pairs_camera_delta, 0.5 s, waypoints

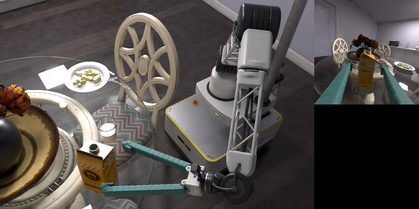R -138 218 1073, -91 -6 40, 33 -69 64, 152. Camera 1853, 1 -68 -74

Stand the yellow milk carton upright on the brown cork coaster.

position x=+45 y=-15 z=-41 rotation rx=+0.4 ry=+0.2 rz=+0.1 grip=+8
